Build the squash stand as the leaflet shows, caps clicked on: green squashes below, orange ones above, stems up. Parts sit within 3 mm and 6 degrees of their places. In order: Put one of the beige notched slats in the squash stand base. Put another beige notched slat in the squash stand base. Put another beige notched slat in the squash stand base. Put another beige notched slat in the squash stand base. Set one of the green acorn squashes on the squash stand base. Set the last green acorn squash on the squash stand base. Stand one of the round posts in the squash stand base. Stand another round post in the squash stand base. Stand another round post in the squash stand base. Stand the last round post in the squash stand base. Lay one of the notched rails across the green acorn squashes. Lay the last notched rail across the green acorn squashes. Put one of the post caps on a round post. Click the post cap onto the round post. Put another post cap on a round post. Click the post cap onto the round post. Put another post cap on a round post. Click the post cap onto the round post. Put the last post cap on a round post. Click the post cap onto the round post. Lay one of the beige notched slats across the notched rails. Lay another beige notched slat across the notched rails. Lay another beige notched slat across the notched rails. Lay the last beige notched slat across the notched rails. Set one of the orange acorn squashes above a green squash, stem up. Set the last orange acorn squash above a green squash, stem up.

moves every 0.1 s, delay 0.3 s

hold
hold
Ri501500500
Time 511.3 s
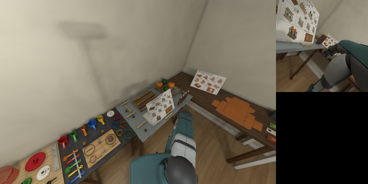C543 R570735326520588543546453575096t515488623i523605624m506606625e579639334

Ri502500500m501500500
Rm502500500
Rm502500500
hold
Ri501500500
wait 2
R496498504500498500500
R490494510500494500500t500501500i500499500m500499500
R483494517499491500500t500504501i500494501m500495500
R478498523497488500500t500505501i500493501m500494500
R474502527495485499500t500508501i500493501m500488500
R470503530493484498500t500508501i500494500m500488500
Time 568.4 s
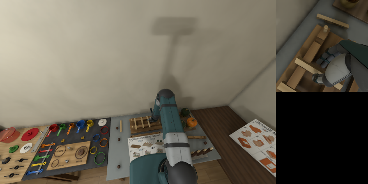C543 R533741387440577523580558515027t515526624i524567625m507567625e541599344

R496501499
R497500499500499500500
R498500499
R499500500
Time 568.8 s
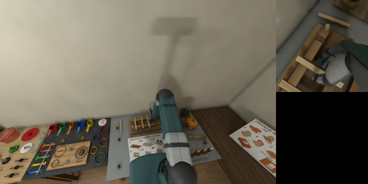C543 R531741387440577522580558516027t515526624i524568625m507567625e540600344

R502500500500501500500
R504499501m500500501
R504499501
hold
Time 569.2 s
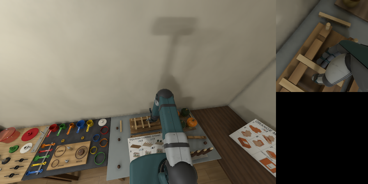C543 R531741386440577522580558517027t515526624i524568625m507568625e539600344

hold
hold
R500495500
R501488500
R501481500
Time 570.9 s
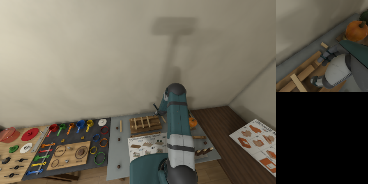C543 R549722393449585514577538550040t515519624i524574625m507575625e550584338

R533522513505487487500
R531524512504487487500
R529525511504487487500
R525524510503487487500
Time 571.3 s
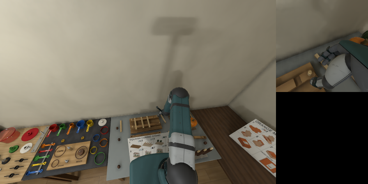C543 R564731399462592512571521568045t515517624i524577625m507577625e558594340

R520524508503489488500
R513522505502493492500
R508519502501497496500
R504511500
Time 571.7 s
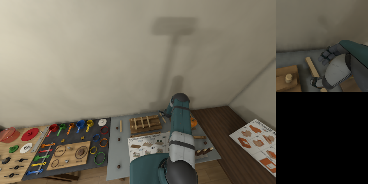C543 R575741404477597510558506581045t515517624i524577625m507577625e564606342

hold
hold
hold
R500507501
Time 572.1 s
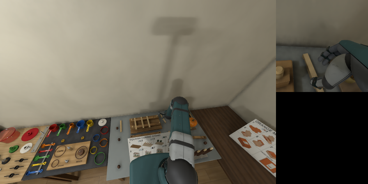C543 R578748405482598510555502584045t515517624i524577625m507577625e565615342

R500514501501500500500
R500518501
R500516500
R500510500
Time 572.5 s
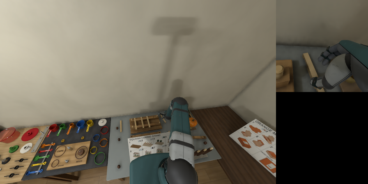C543 R579750405482598510555502584045t515517624i524577625m507577625e566616343

hold
hold
Rt501506500i500495500m500495500
hold
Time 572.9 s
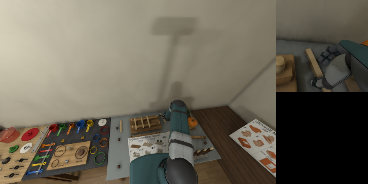C543 R578755405482598511555501584045t515517624i524577625m507577625e565622343

Rt500506500i500495500m500495500
Rt500505500i500496500m500495500
Rt500504500i500496500m500495500
Rt500504500i500496500m500495500
Rt500504500i500496500m500495500
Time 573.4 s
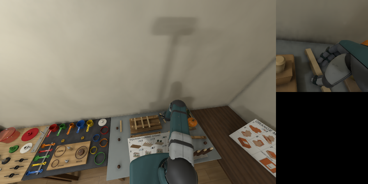C543 R579755405482598511555501584035t515523624i524573625m507572625e565622343

Rt500505500i500495500m500495500
Rt500505500i500495500m500495500
Rt500505500i500495500m500495500
Rt500505500i500495500m500495500
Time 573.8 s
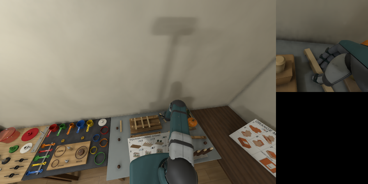C543 R579755405482598511555501584025t515527625i524568625m507566625e565622343

Rt500503500i500499500m500495500
Rt500500499m500495500
Rt500505498i500497499m500499499
Rt500510497i499495499m499498498
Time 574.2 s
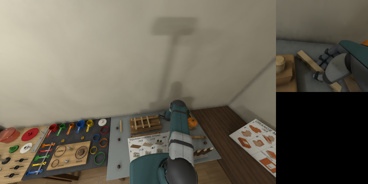C543 R579755405482598511555501584015t515532625i524563626m507560625e565622343

Rt501513497i499494499m499497498
Rm499495498
Rt501510497i499495498
hold
